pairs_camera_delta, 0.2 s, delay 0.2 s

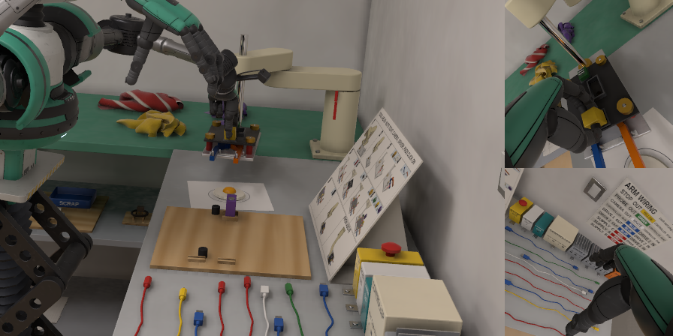R -113 -125 1195, -7 95 31, 100 9 -4, 96, tips 15 -12 123, 21 106 124, 4 106 125, -13 107 122, -28 104 102. L -58 -97 2143, -3 93 36, -5 36 -93, 26, tips 15 -25 124, 24 -65 125, 6 -66 125, -10 -43 56, -22 -42 51. Base. Camera 713, 8 -95 -31

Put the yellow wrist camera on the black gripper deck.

R: position x=-1 y=+0 z=-1 thumb thumb_x=+0 thumb_y=+0 thumb_z=+0 index index_x=+0 index_y=+0 index_z=+0 middle middle_x=+0 middle_y=+0 middle_z=+0 ring ring_x=+0 ring_y=+0 ring_z=+0 little little_x=+0 little_y=+0 little_z=+0 | L: position x=+2 y=+2 z=+1 rotation rx=-2.4 ry=-0.3 rz=+2.0 grip=-15 thumb thumb_x=+1 thumb_y=-21 thumb_z=-6 index index_x=-3 index_y=+13 index_z=-4 middle middle_x=+0 middle_y=+10 middle_z=-4 ring ring_x=+0 ring_y=+0 ring_z=+0 little little_x=+1 little_y=+1 little_z=+0 | base forward=+0 left=+0 turn_left=+0.0
